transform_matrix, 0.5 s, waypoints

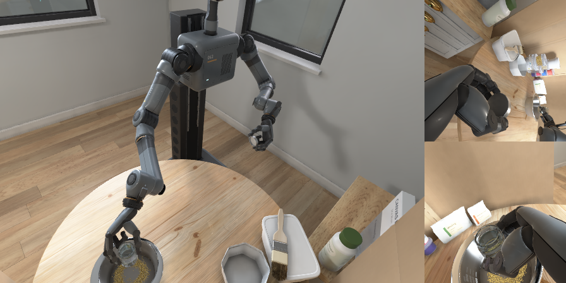R 542 -754 113, 81 -17 -57, -24 -97 -6, 42, tips 16 17 123, 26 73 125, 6 76 125, -14 43 57. L 492 -113 190, -14 -99 -5, -78 8 61, 42, tips 16 -16 123, 26 -75 125, 6 -73 124, -14 -42 57. Camera 904 -822 846, -52 55 -65, 68 73 8
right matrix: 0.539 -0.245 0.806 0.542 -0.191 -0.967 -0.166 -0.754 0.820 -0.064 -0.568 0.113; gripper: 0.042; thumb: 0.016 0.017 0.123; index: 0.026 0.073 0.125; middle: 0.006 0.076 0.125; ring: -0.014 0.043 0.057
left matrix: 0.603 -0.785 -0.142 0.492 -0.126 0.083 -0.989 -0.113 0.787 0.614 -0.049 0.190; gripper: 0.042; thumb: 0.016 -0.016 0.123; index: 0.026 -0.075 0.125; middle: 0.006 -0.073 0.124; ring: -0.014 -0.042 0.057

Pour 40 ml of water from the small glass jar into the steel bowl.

right matrix: 0.662 -0.243 0.709 0.537 -0.105 -0.967 -0.234 -0.757 0.742 0.080 -0.665 0.111; gripper: 0.027; thumb: 0.020 0.053 0.112; index: 0.024 0.054 0.120; middle: 0.006 0.056 0.119; ring: -0.013 0.043 0.057
left matrix: 0.430 -0.887 -0.167 0.491 -0.157 0.108 -0.982 -0.109 0.889 0.449 -0.092 0.191; gripper: 0.027; thumb: 0.018 -0.042 0.118; index: 0.025 -0.062 0.123; middle: 0.006 -0.061 0.120; ring: -0.013 -0.042 0.057
